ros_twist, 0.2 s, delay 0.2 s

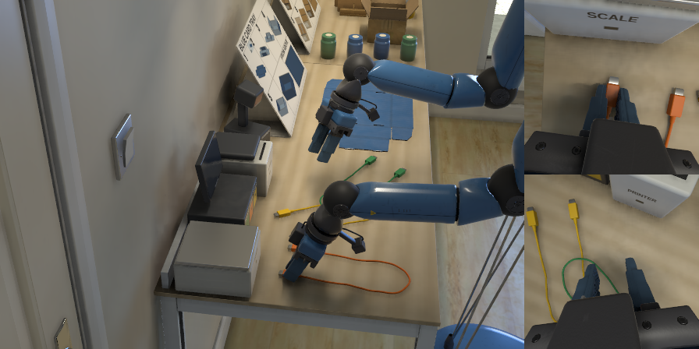R 544 -131 107, 35 23 -91, 53 -85 0, 37. L 568 206 17, 42 -4 -91, -9 -100 0, 16. Base. Camera 451 1416 1069, 12 -82 -55, -99 -15 0

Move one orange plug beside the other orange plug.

right_twist: {linear: {x: 0.000, y: 0.000, z: 0.000}, angular: {x: 0.00, y: 0.00, z: 0.00}}
right_gripper: {position: 0.037}
left_twist: {linear: {x: 0.006, y: -0.092, z: 0.029}, angular: {x: 0.00, y: 0.00, z: -0.21}}
left_gripper: {position: 0.000}
cmd_vel: {linear: {x: 0.000, y: 0.000}, angular: {z: 0.00}}
